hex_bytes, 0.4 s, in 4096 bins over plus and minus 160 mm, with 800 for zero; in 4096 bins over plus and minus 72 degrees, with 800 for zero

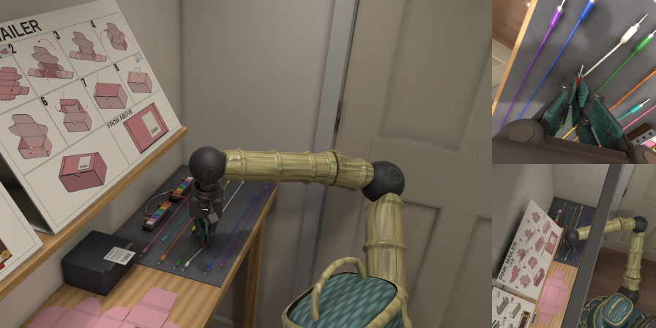R -63 742 947, -1 99 12, -100 -1 1, 6. Base. Camera 763, 3 48 88, 100 -6 0

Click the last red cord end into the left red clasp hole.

69E8307637B07F992DFF0800800800
